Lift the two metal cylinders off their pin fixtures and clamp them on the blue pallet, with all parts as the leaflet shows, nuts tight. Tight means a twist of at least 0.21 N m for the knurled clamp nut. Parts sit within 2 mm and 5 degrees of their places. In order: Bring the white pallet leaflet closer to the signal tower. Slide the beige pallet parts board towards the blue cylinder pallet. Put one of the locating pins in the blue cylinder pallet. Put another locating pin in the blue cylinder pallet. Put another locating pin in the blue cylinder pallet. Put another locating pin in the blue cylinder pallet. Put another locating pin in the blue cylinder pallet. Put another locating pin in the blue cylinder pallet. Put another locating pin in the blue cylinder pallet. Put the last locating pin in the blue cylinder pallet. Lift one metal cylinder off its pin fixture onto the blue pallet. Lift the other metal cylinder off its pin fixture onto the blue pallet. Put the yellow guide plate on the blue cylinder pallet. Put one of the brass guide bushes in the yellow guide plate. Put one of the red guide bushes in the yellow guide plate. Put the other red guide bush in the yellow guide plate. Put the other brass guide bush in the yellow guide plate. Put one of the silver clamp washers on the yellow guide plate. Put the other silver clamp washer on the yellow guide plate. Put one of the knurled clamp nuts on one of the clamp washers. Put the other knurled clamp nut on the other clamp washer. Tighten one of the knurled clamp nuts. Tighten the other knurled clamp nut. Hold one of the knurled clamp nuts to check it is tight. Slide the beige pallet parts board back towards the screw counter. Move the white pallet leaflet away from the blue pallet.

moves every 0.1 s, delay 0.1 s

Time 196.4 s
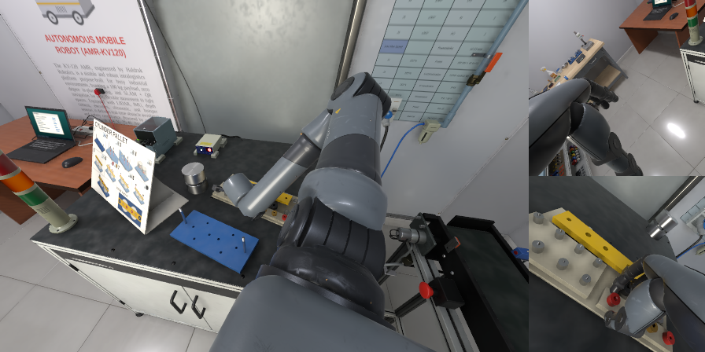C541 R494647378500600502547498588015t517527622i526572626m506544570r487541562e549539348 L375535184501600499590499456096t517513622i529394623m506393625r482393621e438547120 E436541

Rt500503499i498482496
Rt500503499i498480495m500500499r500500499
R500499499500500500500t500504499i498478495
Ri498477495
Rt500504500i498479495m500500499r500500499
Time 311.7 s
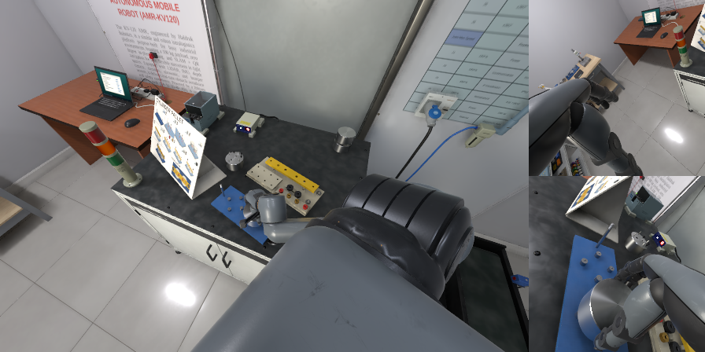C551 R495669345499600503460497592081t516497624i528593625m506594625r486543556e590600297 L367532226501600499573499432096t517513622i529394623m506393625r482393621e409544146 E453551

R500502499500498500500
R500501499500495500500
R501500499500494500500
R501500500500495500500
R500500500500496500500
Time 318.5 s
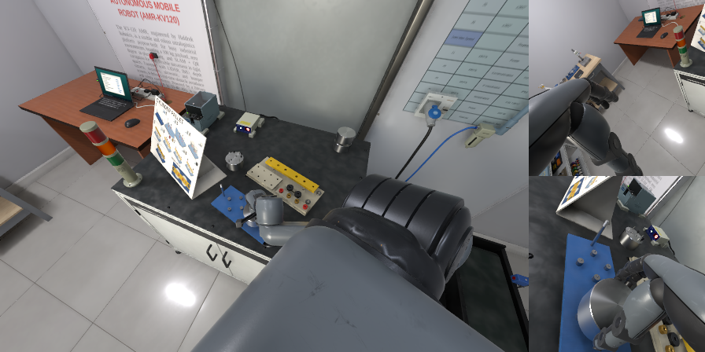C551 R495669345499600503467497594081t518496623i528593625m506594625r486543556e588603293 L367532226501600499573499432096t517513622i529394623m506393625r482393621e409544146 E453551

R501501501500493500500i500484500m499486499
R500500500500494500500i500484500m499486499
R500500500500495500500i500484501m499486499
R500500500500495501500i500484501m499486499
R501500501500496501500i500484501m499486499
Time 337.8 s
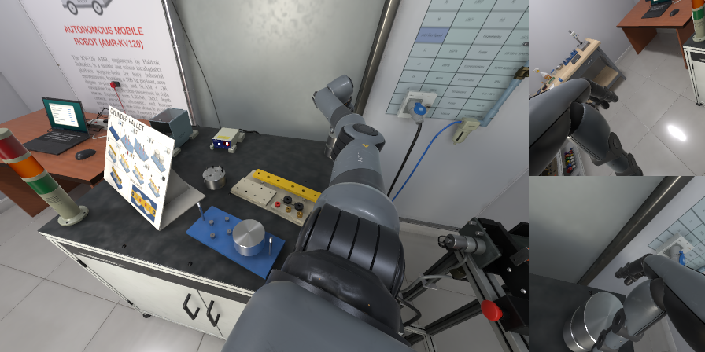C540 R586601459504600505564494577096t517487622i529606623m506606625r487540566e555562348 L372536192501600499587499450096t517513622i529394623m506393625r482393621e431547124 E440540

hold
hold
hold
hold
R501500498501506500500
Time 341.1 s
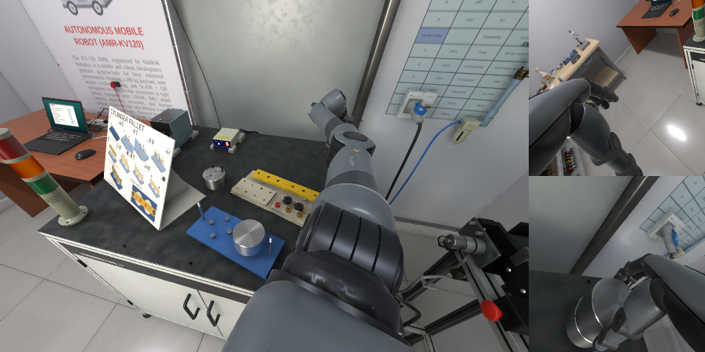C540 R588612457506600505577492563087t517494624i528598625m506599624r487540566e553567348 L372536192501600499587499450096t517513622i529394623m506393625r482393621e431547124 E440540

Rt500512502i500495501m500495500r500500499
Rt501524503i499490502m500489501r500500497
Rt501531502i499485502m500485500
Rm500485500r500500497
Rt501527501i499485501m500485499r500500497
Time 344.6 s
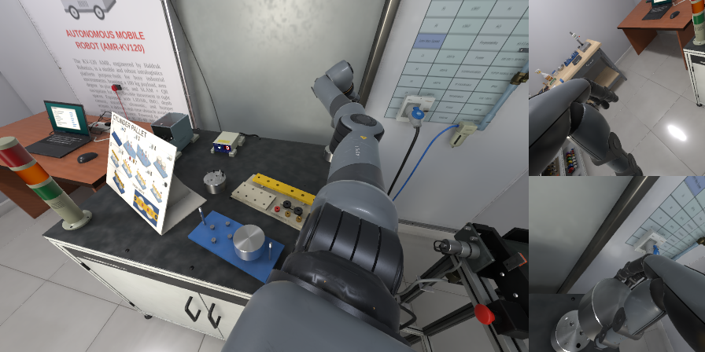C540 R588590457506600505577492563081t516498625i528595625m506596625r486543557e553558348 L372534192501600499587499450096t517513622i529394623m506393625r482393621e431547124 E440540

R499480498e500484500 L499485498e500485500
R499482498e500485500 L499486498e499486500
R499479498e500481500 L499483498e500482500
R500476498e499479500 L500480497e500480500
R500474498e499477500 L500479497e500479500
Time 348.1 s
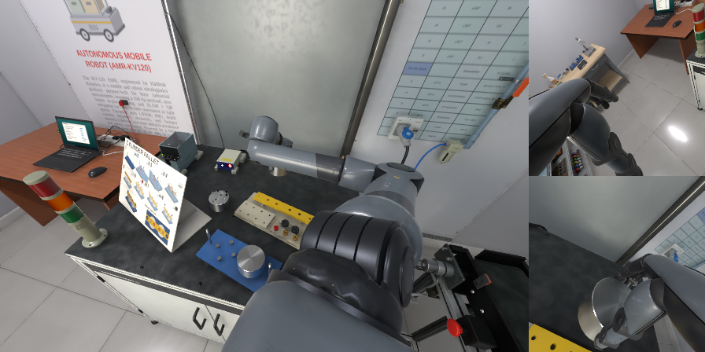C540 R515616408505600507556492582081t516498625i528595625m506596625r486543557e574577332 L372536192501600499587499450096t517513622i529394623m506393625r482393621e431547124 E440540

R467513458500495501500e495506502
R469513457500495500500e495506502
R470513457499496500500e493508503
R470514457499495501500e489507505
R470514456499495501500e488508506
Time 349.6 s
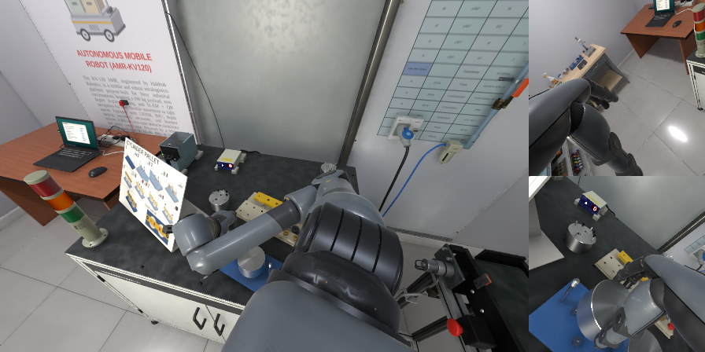C540 R470643346503600508534491594081t517498625i528594625m506596625r486543557e547590342 L372536192501600499587499450096t517513622i529394623m506393625r482393621e432547124 E440540

R499506496e498502499
hold
hold
hold
hold
hold
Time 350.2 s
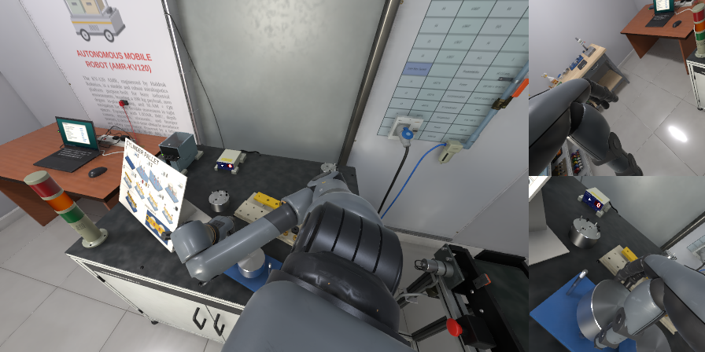C540 R469646344503600507534492594081t517498625i528594625m506596625r486543557e545591342 L372536192501600499587499450096t517513622i529394623m506393625r482393621e431548124 E440540

R501497501
hold
R500498500
hold
hold
hold
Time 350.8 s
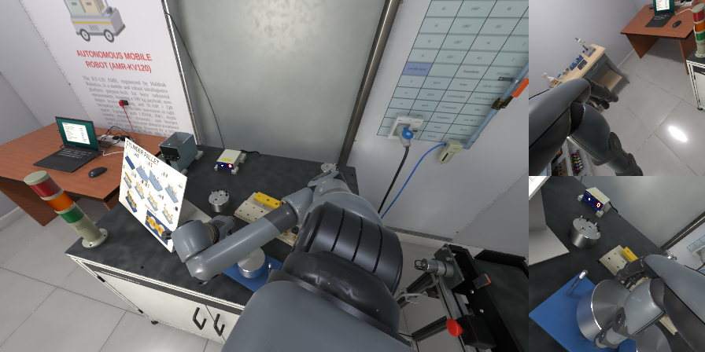C540 R469647345503600507535492594081t517498625i528594625m506596625r486543557e545591342 L372536192501600499587499450096t517513622i529394623m506393625r482393621e431548124 E440540

R500499500500500499500
R500501502499500497500
R499502502497500496500
R499502502498500497500
R499502501
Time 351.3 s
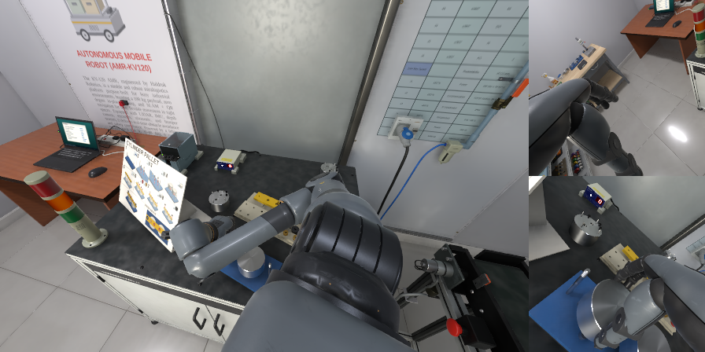C540 R469648345507600504534493594081t517498625i528594625m506596625r486543557e544592342 L372536192501600499587499450096t517513622i529394623m506393625r482393621e431548124 E440540

R500502499
R501502499
R501502499
R500502499
R500503499
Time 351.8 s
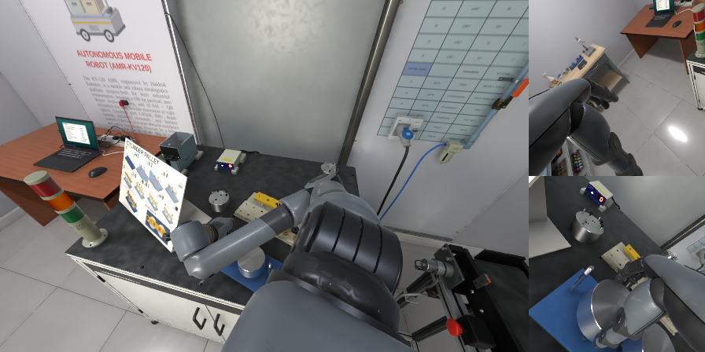C540 R469651346507600505534493594081t517498625i528594625m506596625r486543557e543593342 L372536192501600499587499450096t517513622i529394623m506393625r482393621e431548124 E440540

R500504499
R500497500
hold
hold
hold
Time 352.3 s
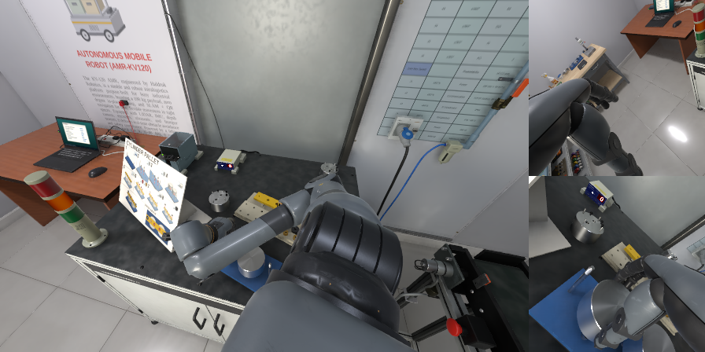C540 R469650346508600504534493594081t517498625i528594625m506596625r486543557e543593342 L372536192501600499587499450096t517513622i529394623m506393625r482393621e431548124 E440540

hold
hold
R500498499t500526501i500487501m499485500
R500497499
R501494499
hold
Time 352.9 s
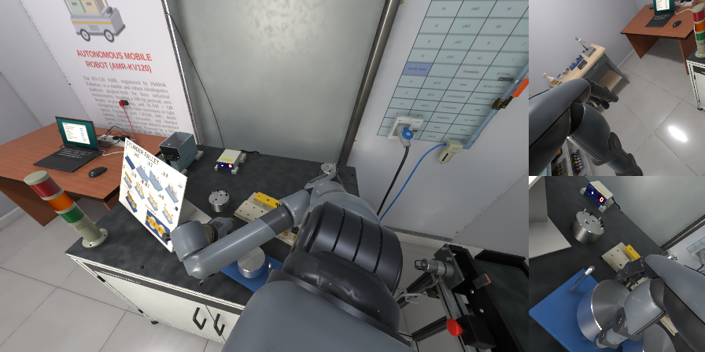C540 R469650346508600504534493594081t516498624i528594625m506596625r486543557e543593342 L372536192501600499587499450096t517513622i529394623m506393625r482393621e431548124 E440540

R500495500
hold
hold
hold
R500497499499500499500
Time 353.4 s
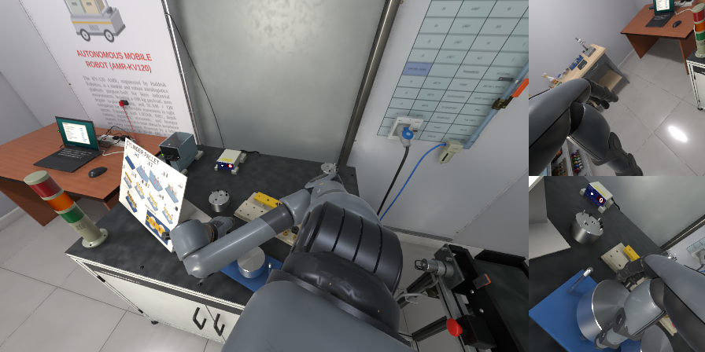C540 R469649346507600505534493594081t516498624i528594625m506596625r486543557e543593342 L372536192501600499587499450096t517513622i529394623m506393625r482393621e431548124 E440540

R501497499499500497500e496496503
R501498500499500497500e495495504
R501501500e497498502
R500502499e498501500
R500502499e499501500
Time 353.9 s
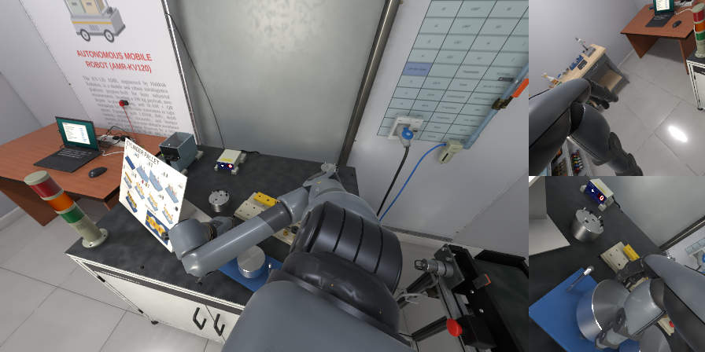C540 R469650346511599503534493594081t516498624i528594625m506596625r486543557e542592343 L372536192501600499587499450096t517513622i529394623m506393625r482393621e431548124 E440540

R500503499e499501500
R500497500500500500500
hold
R500498500
Rt502526501i500487501m499485499
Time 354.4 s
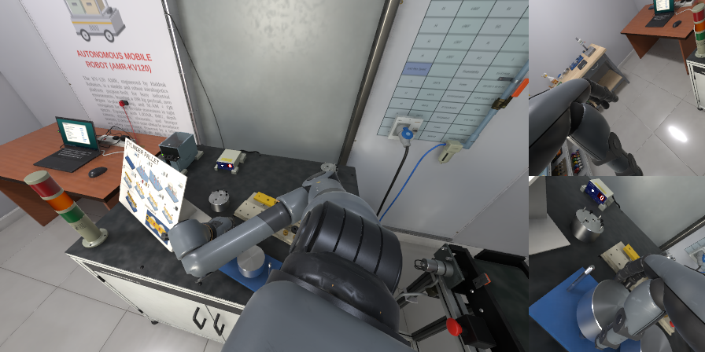C540 R469650346511599503534493594081t516498624i528594625m506596625r486543557e542592343 L372536192501600499587499450096t517513622i529394623m506393625r482393621e431548124 E440540

hold
hold
hold
hold
R500495500
R500493500
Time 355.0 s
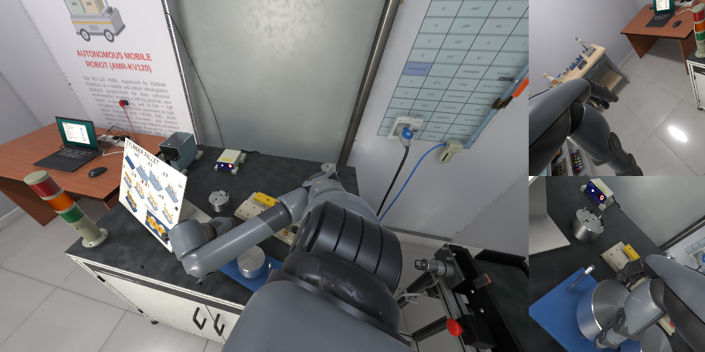C540 R469650346511599503534493594081t516498624i528594625m506596625r486543557e542592343 L372536192501600499587499450096t517513622i529394623m506393625r482393621e431547124 E440540

hold
R500496499
hold
hold
hold
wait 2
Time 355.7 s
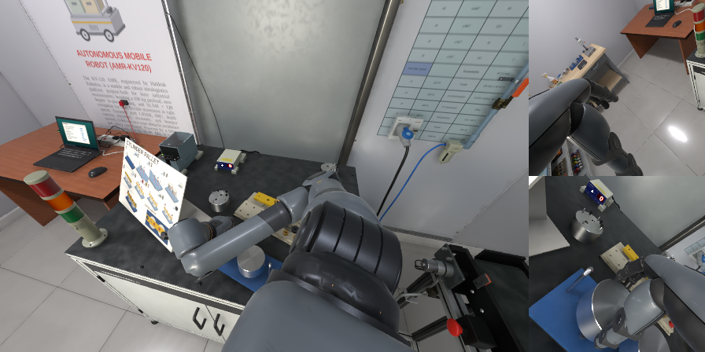C540 R469649346511599503534493594081t516498624i528594625m506596625r486543557e542591343 L372536192501600499587499450096t517513622i529394623m506393625r482393621e431547124 E440540

R500498498
R500499498
R500500499
R500501500t502526501i500487501m499485499
R500502499i500487501m499485499
R500501499i500487501m499485499
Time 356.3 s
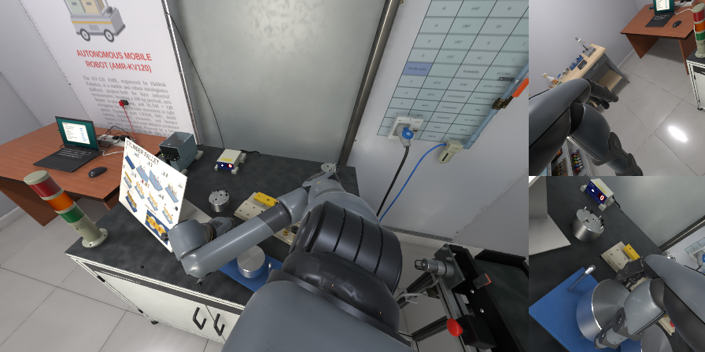C540 R469650346511599503534493594081t517498625i528594625m506596625r486543557e542592343 L372536192501600499587499450096t517513622i529394623m506393625r482393621e431547124 E440540

R501501499i500487501m499485499
R501501499t501526501i500487501m499485499
Ri500487501m499485499
R501497500i500487501m499485499
Ri500487501m499485499
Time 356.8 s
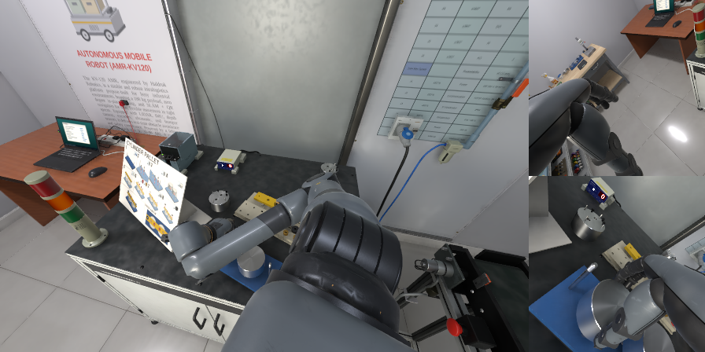C540 R469651345511599503534493594081t517498625i528594625m506596625r486543557e542593342 L372536192501600499587499450096t517513622i529394623m506393625r482393621e431548124 E440540

R500496500i500487501m499486499
Ri500487501m499486499
Rt500526501i500487501m499485499
Ri500487501m499485499
Ri500487501m499485499
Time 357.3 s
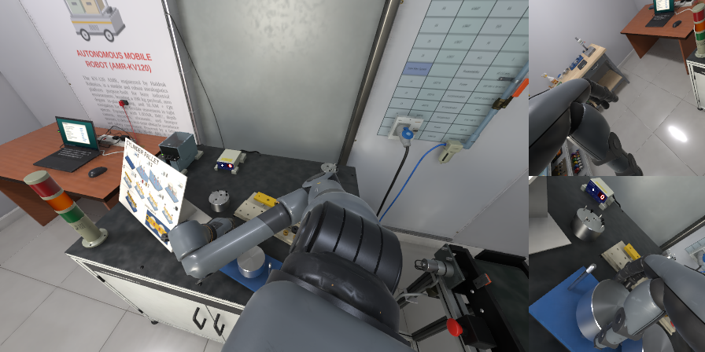C540 R469651345511599503534493594081t517498625i528594625m506596625r486543557e542592342 L372536192501600499587499450096t517513622i529394623m506393625r482393621e431547124 E440540

Ri500487501m499485499
R500498500i500488501m499485499
R500499499i500488501m499485499
R500500499i500488501m499485499
Ri500488501m499485499
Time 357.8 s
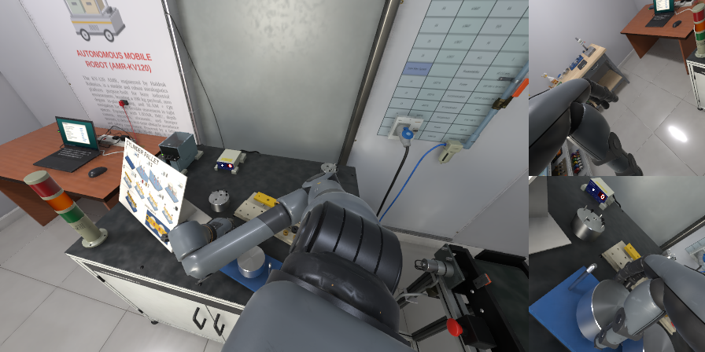C540 R469651345511599503534493594081t517498624i528594625m506596625r486543557e542592342 L372536192501600499587499450096t517513622i529394623m506393625r482393621e431547124 E440540

Ri500488501m499485499
Ri500488501m499485499
Ri500488501m499485499
Ri500488501m499485499
R501501500t500518502i500491501m499490500
R501502500t500505501i500497500m500497500
Rt500499500i500501500m500501500
Rt500499500i500502500m500502500
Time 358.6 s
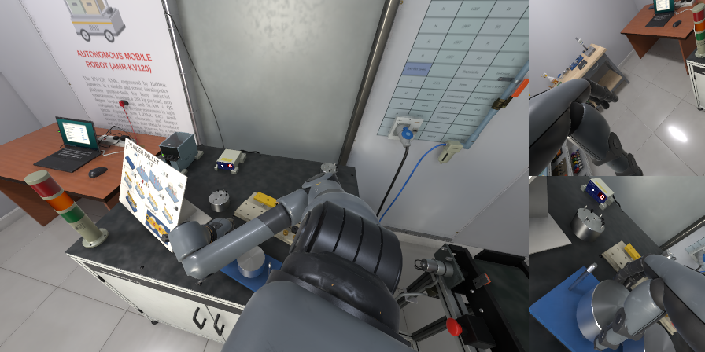C540 R469652346510599504534493594083t516496624i528594625m506596625r486543557e542593343 L372536192501600499587499450096t517513622i529394623m506393625r482393621e431548124 E440540

R500501500t500499500i500502500m500502500
R500500500t500499500i500502500m500502500
R500498500t500495499i501507500m500507500r500499502
R500494500t501493498i501508499m500508500r500499505
R500490500i501507499r500499505e499492505
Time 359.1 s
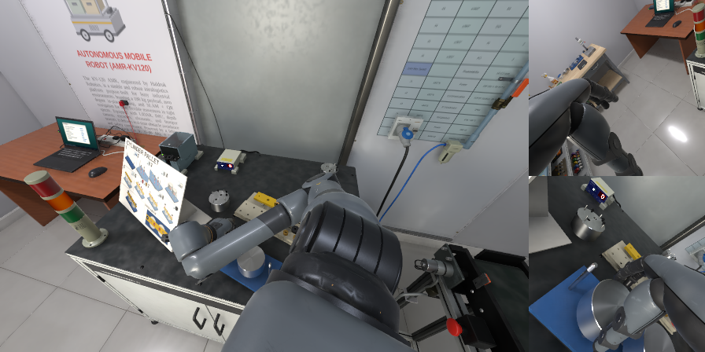C540 R469651346511599503534493594093t516492623i529601625m506602625r487542557e541593342 L372536192501600499587499450096t517513622i529394623m506393625r482393621e431548124 E440540

R500485500r500499505e496481511
R500480500r500499505e494472515
R500473500m500501500r500499505e493465517
R500469500e494463516
R500471500e494469511
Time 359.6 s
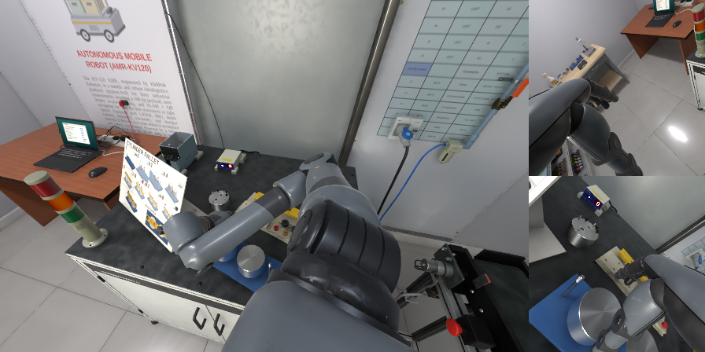C540 R469642346510599504534493594096t517487622i529604624m506606625r487541565e539582348 L372536192501600499587499450096t517513622i529394623m506393625r482393621e431548124 E440540

R500478500499500499500e497477507
R500488500e498486504
Re499496501
hold
hold
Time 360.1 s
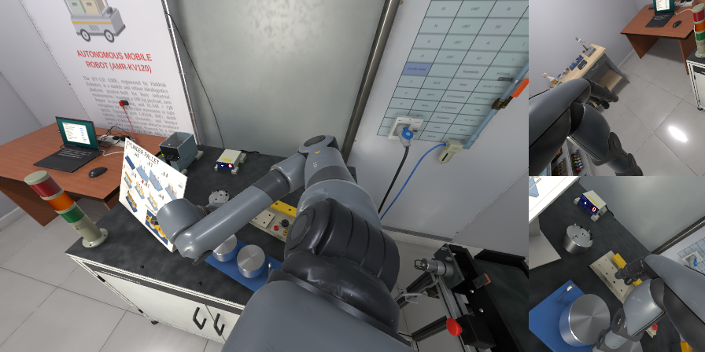C540 R469633346511599503534493594096t517487622i529604624m506607625r487540567e538571352 L372536192501600499587499450096t517513622i529394623m506393625r482393621e431548124 E440540

hold
hold
R500501500
hold
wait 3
B499500498
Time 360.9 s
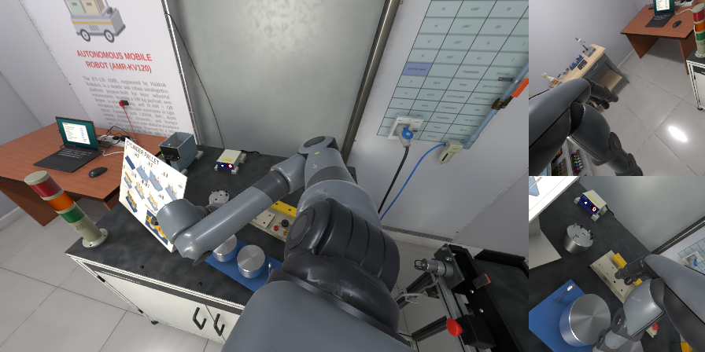C540 R469633346511599503534494594096t517487622i529604624m506607625r487540567e538572352 L372536192501600499587499450096t517513622i529394623m506393625r482393621e431548124 E440540

B498500495
B497500491
B496500488
B496500486
B495500485
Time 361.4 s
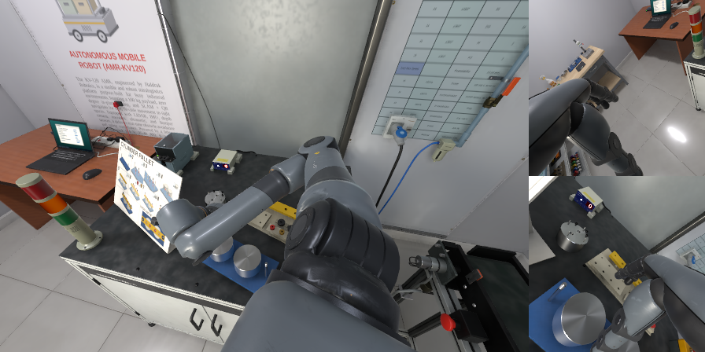C540 R469633346511599503534493594096t517487622i529604624m506607625r487540567e537572352 L372536192501600499587499450096t517513622i529394623m506393625r482393621e432548124 E440540

B494500484
B494500483
B494500482
B494500482
B493500482
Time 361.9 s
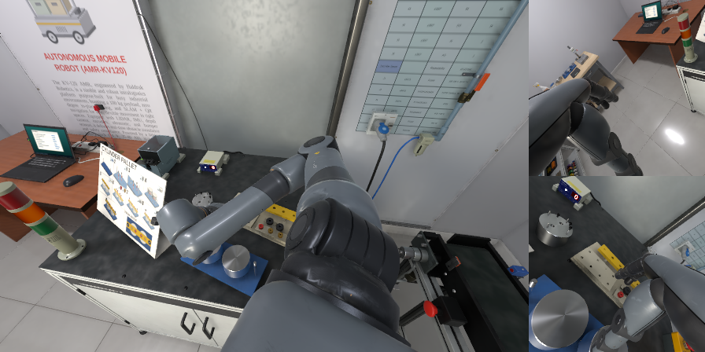C540 R469633346511599503534494594096t517487622i529604624m506607625r487540567e537572352 L372536192501600499587499450096t517513622i529394623m506393625r482393621e432548124 E440540

B493500483
B494500484
B495500486
B496500488
B496500490
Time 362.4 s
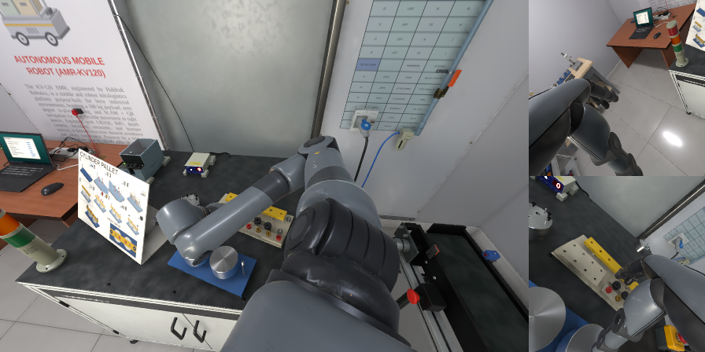C540 R468633346511599503534494594096t517487622i529604624m506607625r487540567e537572352 L372536192501600499587499450096t517513622i529394623m506393625r482393621e431548124 E440540

B497500492
B498500495
B499500498
hold
hold
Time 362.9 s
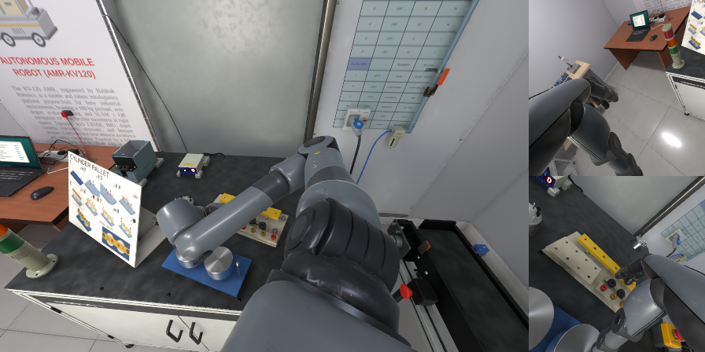C540 R468633346511599503534494594096t517487622i529604624m506607625r487540567e538572352 L372536192501600499587499450096t517513622i529394623m506393625r482393621e431548124 E440540

B500500500
hold
hold
hold
hold
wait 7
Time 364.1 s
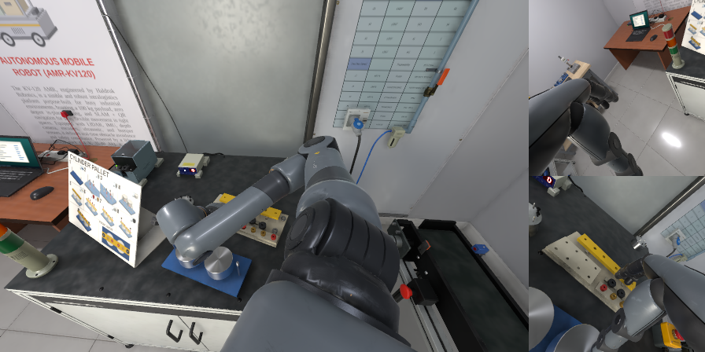C540 R469633346511599503534494594096t517487622i529604624m506607625r487540567e538572352 L372536192501600499587499450096t517513622i529394623m506393625r482393621e431548124 E440540

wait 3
B499500499
B493500490
B482500476
R503499499 L503499500 B474501463
B476501463
B487501478
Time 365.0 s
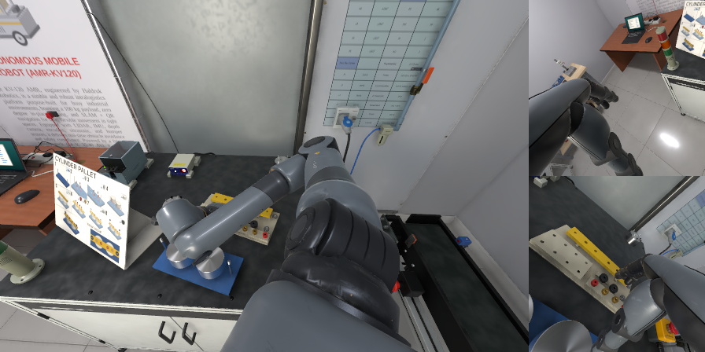C540 R469634345512599503534493594096t517487622i529604624m506607625r487540567e540572351 L373537193501600499587498450096t517513622i529394623m506393625r482393621e433547124 E440540

L498500501 B496500493
R491502502 L489504501 B500500498
B501500494
B501500489
R505499499 B500500485
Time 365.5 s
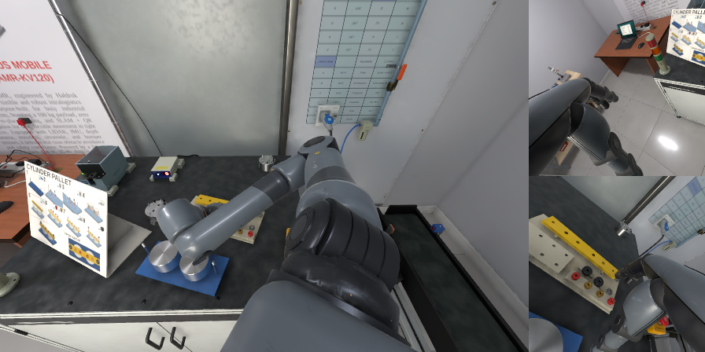C540 R469633345511599503534494594096t517487622i529604624m506607625r487540567e540572351 L373537192501600499587499450096t517513622i529394623m506393625r482393621e433548124 E440540

B499500484
B500500484
B500500486
B500500489
B500500492
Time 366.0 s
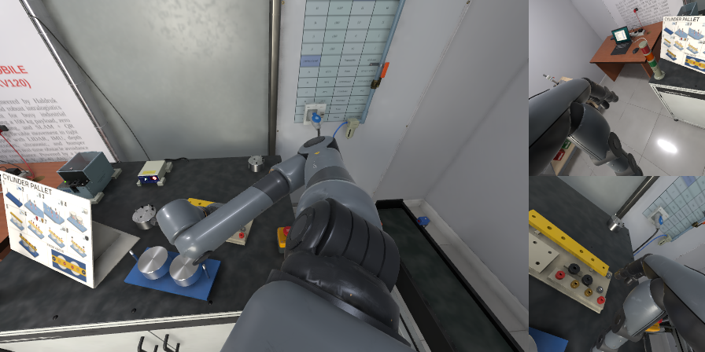C540 R468633345511599503534494594096t517487622i529604624m506607625r487540567e537572352 L372536192501600499587499450096t517513622i529394623m506393625r482393621e431548124 E440540

B500500495
hold
hold
hold
hold
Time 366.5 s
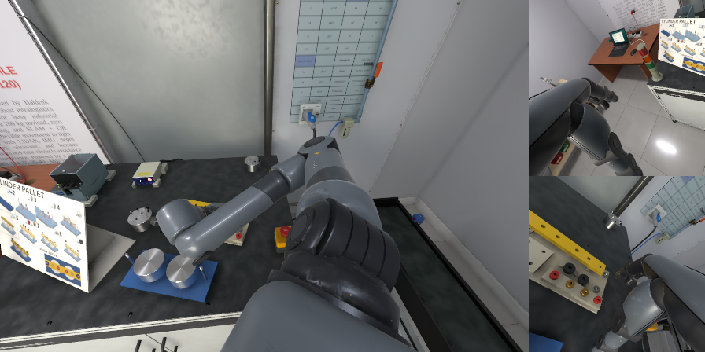C540 R468633345511599503534494594096t517487622i529604624m506607625r487540567e537572352 L372536192501600499587499450096t517513622i529394623m506393625r482393621e431548124 E440540

hold
hold
hold
hold
hold
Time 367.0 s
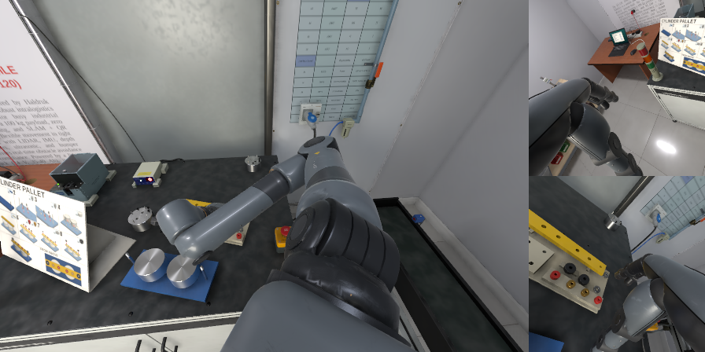C540 R469633346511599503534494594096t517487622i529604624m506607625r487540567e538572352 L372536192501600499587499450096t517513622i529394623m506393625r482393621e431548124 E440540

hold
hold
hold
hold
hold
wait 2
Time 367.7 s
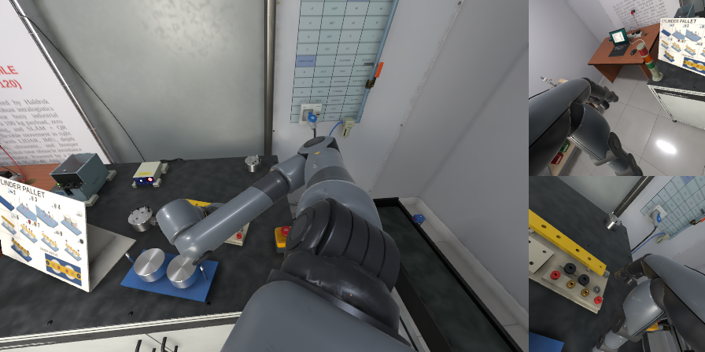C540 R469633345511599503534494594096t517487622i529604624m506607625r487540567e538572352 L372536192501600499587499450096t517513622i529394623m506393625r482393621e431548124 E440540

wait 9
E509504
E533514
E565528
E593541
E604546
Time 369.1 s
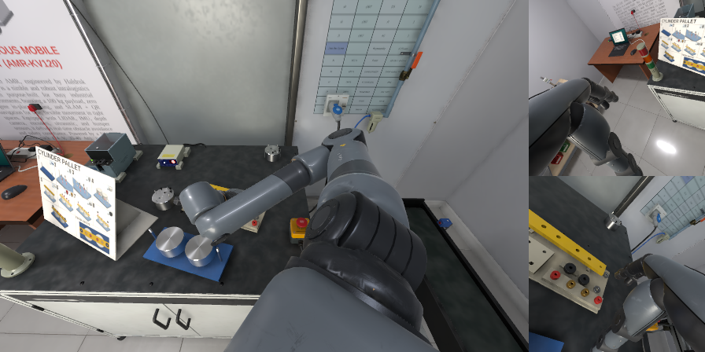C544 R488632350511599501549494587096t517487622i529604624m506607625r487540567e557570345 L368535214501600499578499437096t517513622i529394623m506393625r482393621e415546138 E449544

E594541
E564528
hold
hold
hold
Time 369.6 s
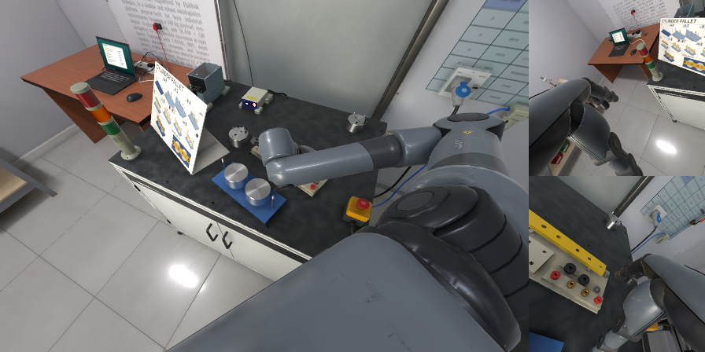C554 R533629349511599497578494563096t517487622i529604624m506607625r487540567e596567319 L372532268500600499549499413096t517513622i529394623m506393625r482393621e387543180 E471554

hold
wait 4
Rr500499509
Rr500507534
Rr497540553
Rr496558545
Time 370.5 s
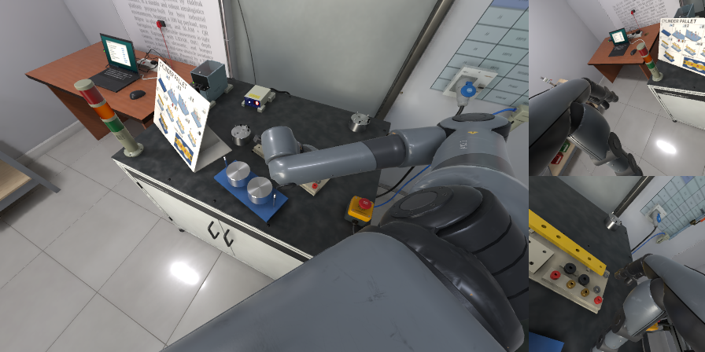C554 R535629349511599497579494561096t517487622i529604624m506607625r487541589e597567318 L372532270500600499547499412096t517513622i529394623m506393625r482393621e386543181 E472554

Rr496553521
Rr497532502
Rr499516497
Rt500502501i500499501m500498500r500504498
R501499507t500507502i499493501m500493500r501494499
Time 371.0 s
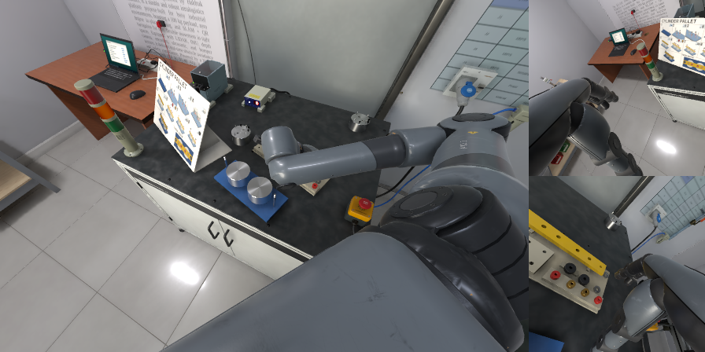C554 R535629349511599497579494561096t517487622i529604624m506607625r482604622e597567318 L372532270500600499547499412096t517513622i529394623m506393625r482393621e386543181 E472554

R503499516500499501500t500511502i499488501m500488500r501489500
R506504529501498502500t499514501i499488500m500489500r501489500
R508512539501497502500i499490499m500489499r501489500
R509518546501496502500i499490500m500489500r501489500
R509521548502496503500t500502499i500495500m500488500r501490500
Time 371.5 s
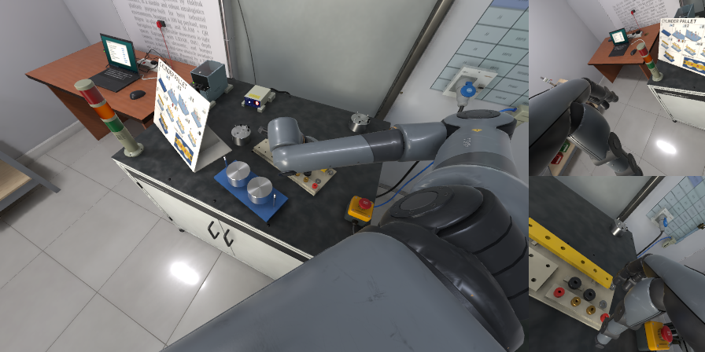C554 R537631360509600497577495563074t517501625i527590625m506594625r483591621e598566318 L372532270500600499547499412096t517513622i529394623m506393625r482393621e386543181 E472554

R510522549502496503500t500502498i499495500m500495500r500495500
R510522549502496503500t500508499i500496500m500495500r500497500
R509523548502496503500t500501500i500498500m500499500e490508506
R509524547502497503500t501509500i499493499m500495499e486511508
R508523542502497502500t500503500i500499500m500499500e487512506
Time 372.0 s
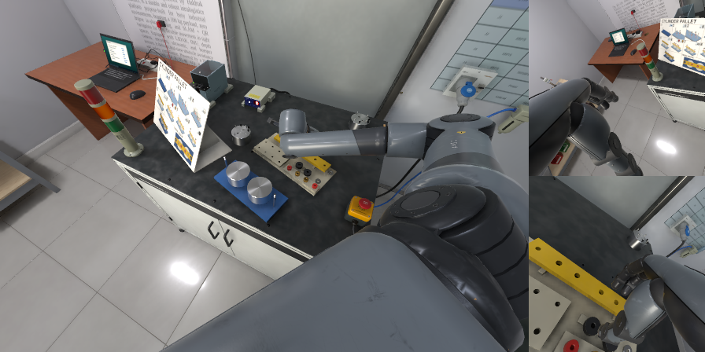C554 R543644389504600500572497569058t517507624i527581625m506582625r484581621e594569320 L372532270500600499547499412096t517513622i529394623m506393625r482393621e386543181 E472554

R506520532502497502500t500505500i500498500m500499500e488511505
R504517520i500503501e491509503
R502515510i500502500e493508502
R500509503
R500503501
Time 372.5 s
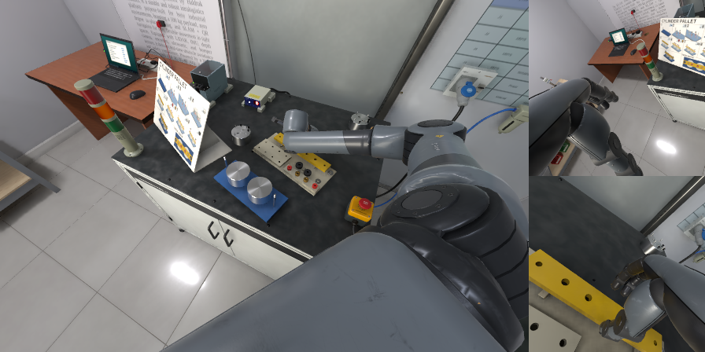C554 R545653402502600501571498571052t517513624i527581625m506581624r484581621e588574322 L372532270500600499547499412096t517513622i529394623m506393625r482393621e386543181 E472554

hold
hold
R499506500
R499511500
R499513500
R500512500
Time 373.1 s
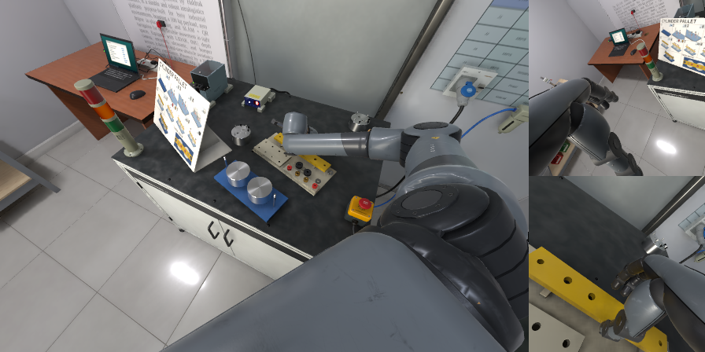C554 R545656402502600502571498571052t517513624i527581625m506581624r484581621e587576322 L372532270500600499547499412096t517513622i529394623m506393625r482393621e386543181 E472554

R501509500
R500506499
R500503499
hold
R500500500
